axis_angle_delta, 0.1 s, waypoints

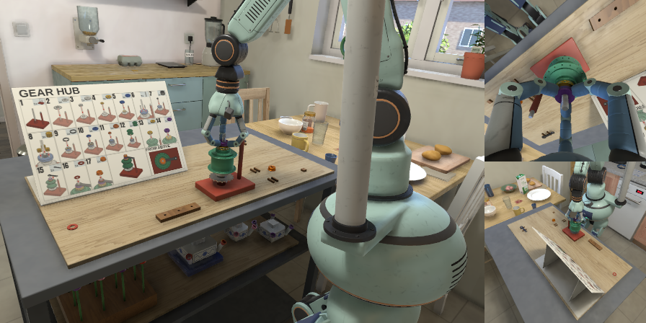R 323 123 151, 1 0 -100, 93 36 1, 23, tips 0 -19 131, 16 10 131, -17 11 131. Base. Camera -295 715 466, 62 -68 -39, -71 -70 8

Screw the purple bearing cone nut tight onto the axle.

position: 0.0 -0.2 0.1; rotation: 0.02 0.00 -1.00 27.0; gripper: 0.8; thumb: 0.0 1.2 -0.8; index: -1.8 -1.0 -1.3; middle: 1.8 -1.2 -1.4
base: 0.0 0.0 0.0
